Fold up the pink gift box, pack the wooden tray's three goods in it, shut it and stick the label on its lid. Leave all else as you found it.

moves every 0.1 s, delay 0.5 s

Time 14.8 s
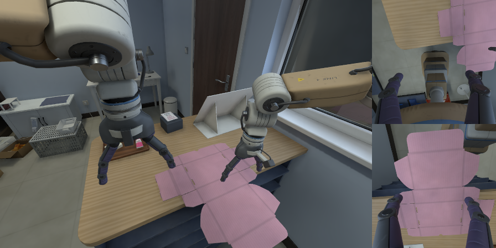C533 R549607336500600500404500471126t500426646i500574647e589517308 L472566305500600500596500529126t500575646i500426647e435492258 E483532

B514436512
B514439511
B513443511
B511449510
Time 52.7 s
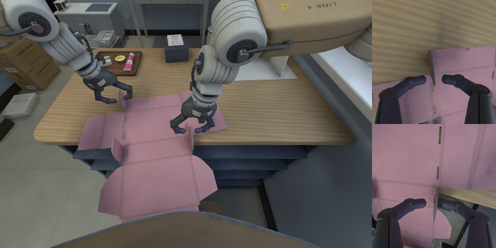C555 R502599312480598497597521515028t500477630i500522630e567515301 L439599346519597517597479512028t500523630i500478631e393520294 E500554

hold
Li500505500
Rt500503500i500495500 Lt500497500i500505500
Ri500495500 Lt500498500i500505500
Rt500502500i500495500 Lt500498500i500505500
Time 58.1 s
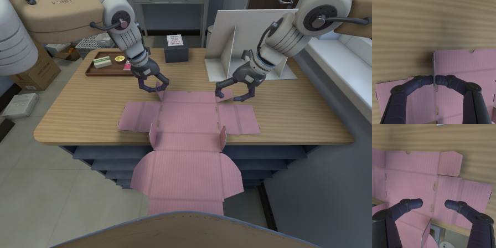C555 R536592344467593514594533505040t500471630i500528631e597516295 L471600360521597514598480496000t500508629i500494630e429522304 E500554

R500530505
R498520499
hold
hold
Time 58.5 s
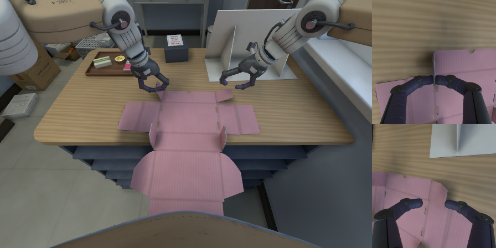C555 R542596362460588524591539509040t500471630i500528631e597521297 L471600360521597514598480496000t500508629i500494630e429522304 E500554

hold
hold
hold
R499499498
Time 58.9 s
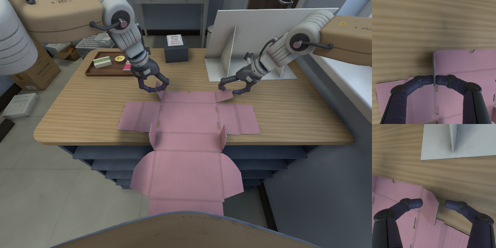C555 R543606366458587526591541510040t500471630i500528631e595529298 L471600360521597514598480496000t500508629i500494630e429521304 E500554

R498499498
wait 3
R498503495500502500500t500513500i500488500
R496507492
R492506493500502499500t500509500i500491500
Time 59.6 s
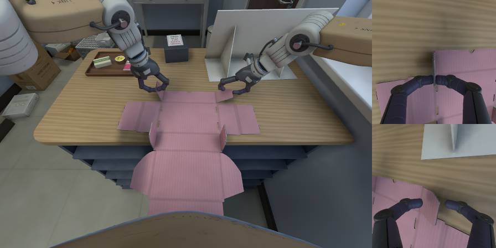C555 R542606365458587526591541510040t500471630i500528631e596529298 L471600360521597514598480497000t500508629i500494630e429522304 E500554

R490503497500502498500t500501498i500495497 Li500521484
R490497499500501496500t500497500i500497500
R493491500500501494500t500499500
R495487500500502492500t500502501
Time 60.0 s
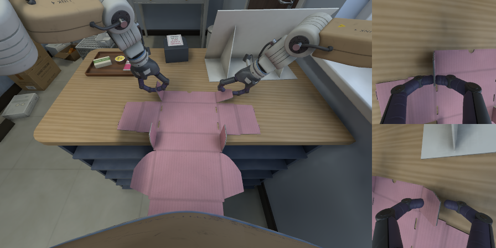C555 R542607364458587526591541509030t500477630i500523631e596529298 L471600360521597514598480496000t500508629i500494630e429522304 E500554

R495487499500503491500t500504499i500495498
R492486499500503489500t500510495i500486492
R490486499500503489500t500512494i500482489
R488488499500503490500t500499502i500504502
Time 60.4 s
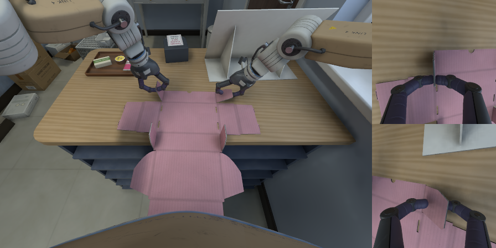C555 R538608364462589527593537507018t500481629i500516630e594530299 L471600360521597514598480496000t500508629i500494630e429522304 E500554

R486491500500503492500i500511506
R482492500500502495500t500494504i500513506
R479493499500501497500t500497501i500509504
R478497498t500499500i500505502
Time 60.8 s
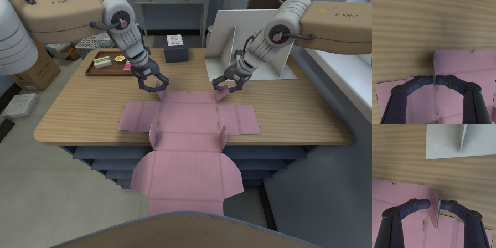C555 R536603364476593528597524503004t500488627i500508627e585524301 L471600360521597514598480496000t500508629i500494630e429522304 E500554

R477500499t500501500
R479504499i500499500
R481508499500499501500i500498499
R485509498500498505500i500496499
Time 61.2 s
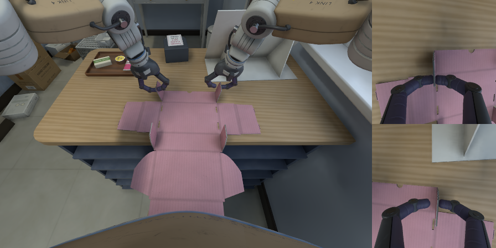C555 R530599365486595528599514500016t500484630i500517631e573520302 L471600360521597514598479497000t500508629i500494630e429522304 E500554

R489509498501498509500i500496498 Lt500490494i500521482
R495512498501497510500i500495498
R498515498500497509500
R500514498500498507500i500497499
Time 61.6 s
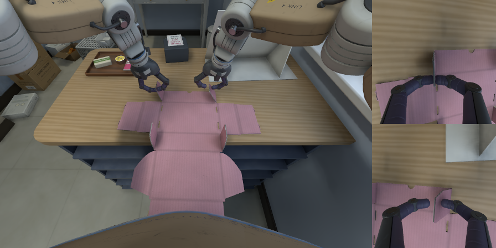C555 R520601365487595528599513500020t500485630i500521633e562521302 L471600360521597514598479497000t500508629i500494630e429522304 E500554

R499509498
R500504498500500502500
R499502498
Ri500501502
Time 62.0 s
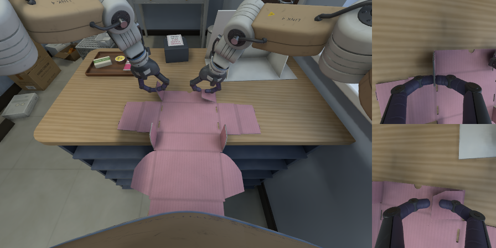C555 R516606365475593528597525504015t500485630i500516631e565526303 L471600360521597514598479497000t500509629i500494630e429522304 E500554

hold
Ri500502503
R499499498i500503504
R503486498500500498500
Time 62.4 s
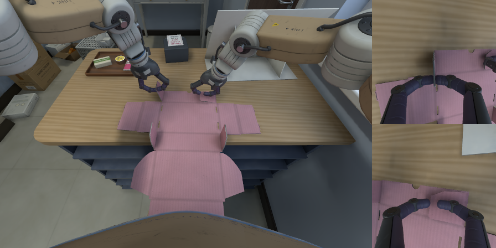C555 R516609365470591527595530504011t500485630i500513628e569530304 L471600360521597514598479497000t500509629i500494630e429522304 E500554

R508470498500501496500i500503504
R513459498500502494500i500502502
R515459494500502492500i500501500
R512473478497501494500i500499499
R509487461494501498500i500499498
R509495453492500500500
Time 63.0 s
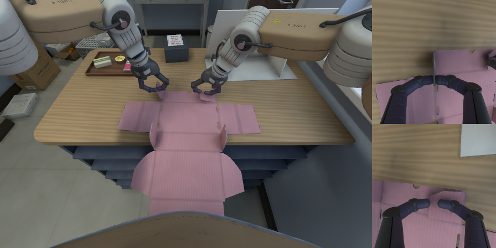C555 R517606365472592527596528504013t500485630i500515631e569528303 L471600360521597513598479497000t500509629i500494630e429522304 E500554

R509496451491500500500
R508497450491500500500
R507496451492500500500
R507496450491500500500
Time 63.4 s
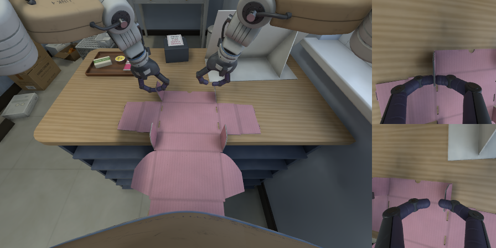C555 R522592359480595526598520502014t500485630i500516632e571517301 L471600360521597514598479497000t500509629i500494630e429522304 E500554

R507496451491500500500e517496494
R507496451491500500500e516491492
R507497454492500500500e514490492
R504498471494500500500e507495496
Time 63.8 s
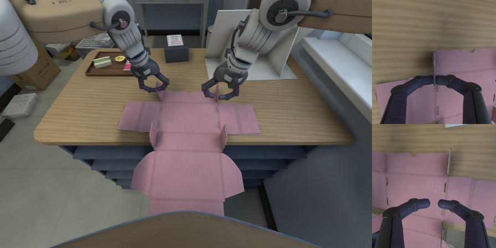C555 R525591339480597515598521499014t500485630i500515631e582514299 L471600360521597514598479497000t500509629i500494630e429522304 E500554

hold
hold
hold
hold
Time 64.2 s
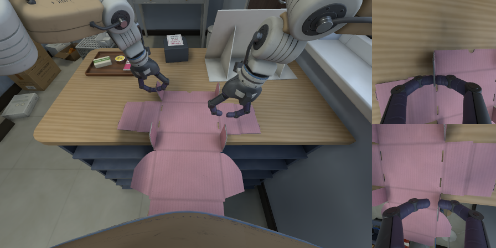C555 R528589319480598505598521497014t500485630i500515631e591511296 L471600360521597514598479497000t500509629i500494630e429522304 E500554

R500505498t500494500i500506500 L501499498500501500500t500492497i500517487
R500511498 L503498498t500497499i500506496
R500513499 L504497498500501500500t500501500i500499500
R500514499 L504497498500501500500t500503500i500497500
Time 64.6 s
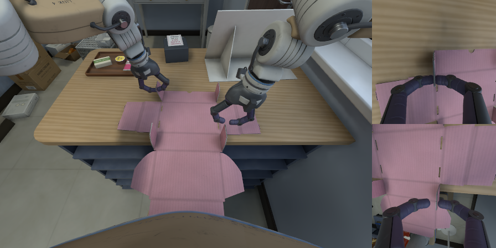C555 R529590314480598501598520496014t500485630i500515631e593510295 L471600360521597514598479497000t500509629i500494630e429522304 E500554

R500514498 L504496497501502500500t500506500i500495500
R500512498 L503496497t500515500i500485499
R500507499 L501497498t500511501i500486500
Lt500506501i500490500
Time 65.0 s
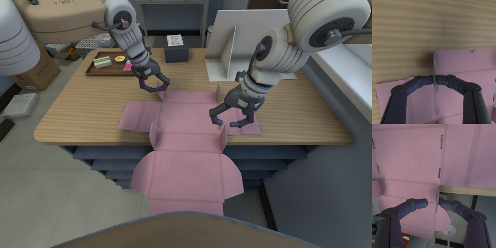C555 R529593314480598501598520496023t500480630i500519631e593512295 L472600360521597513598480496000t500509629i500494630e430522304 E500554

hold
hold
hold
hold
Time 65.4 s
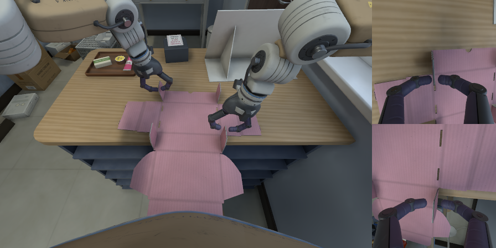C555 R529599313480598501598520496026t500479630i500521631e592516297 L474599360521597513598480493017t500519629i500485630e431521304 E500554

L499499497
L498499497
hold
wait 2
Rt500506500i500495500 Lt500494500i500505500
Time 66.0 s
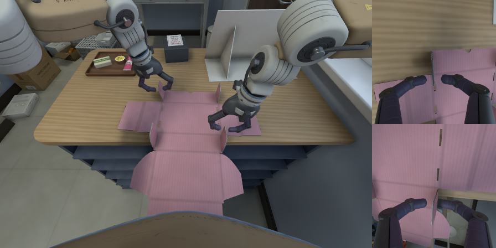C555 R529599314480598501598520496026t500479630i500521631e593516297 L474599360521597513598480493027t500522630i500479630e431521304 E500554

hold
Rt500506500i500495500
Ri500495500 Lt500497499i500505500
Rt500502500i500495500 Lt500498500i500505500
Rt500502500i500495500 Lt500503500i500505500
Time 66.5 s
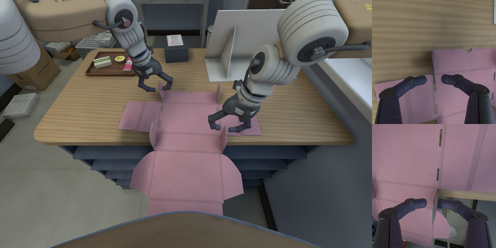C555 R529599314480598501598520496025t500479630i500521631e593516297 L473599360521597513598480494026t500521630i500479630e431521304 E500554

Rt500503500i500495500 Li500505500
Rt500504500i500495500 Li500505500
Rt500504500i500495500 Li500505500
Rt500504500i500495500 Li500505500
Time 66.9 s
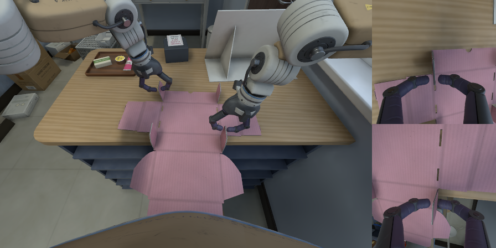C555 R529599314480598501598520496013t500485630i500515631e593516297 L473599360521597513598480494014t500515630i500484630e431521304 E500554

Rt500504500i500495500 Li500505500
Rt500502498i500496497 Lt500496499i500502499
Rt500507494i500488491 Lt500491496i500508494
Rt500511490i500481485 Lt500493500i500502500
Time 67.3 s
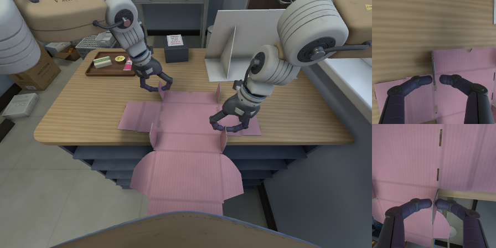C555 R529599314480598501598520496004t500489631i500509631e593516297 L474599360521597513598480493012t500518630i500490630e431521304 E500554

Rt500512491i500480485 Lt500495501
Rt500512492i500480485 Lt500497499i500506498
Lt500492494i500514490
Lt500488491i500520484
